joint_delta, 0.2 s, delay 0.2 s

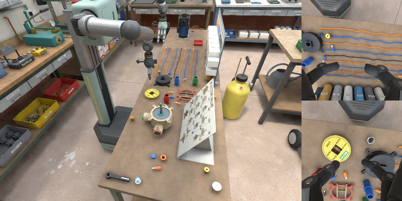R joints 94 21 -114 114 -68 -6 80, 422 -74 144, 1 0 -100, -19 98 -1, 46, tips 0 -35 145, 23 103 129, 0 29 147, -23 103 129. L joints 126 55 -129 120 -73 13 61, 454 306 285, 0 1 -100, 0 100 1, 47, tips 0 34 129, 23 -103 129, 0 -31 130, -23 -103 129. Torso joints 821. Base. Camera 721 -1158 857, -21 73 -65, 97 23 -5

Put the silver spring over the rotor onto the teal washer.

R426391491425514459517496t500505499i500500499m500501500r500500499 L500500500500500500500501t500500500i500500500m500500500r500500500 B500500500
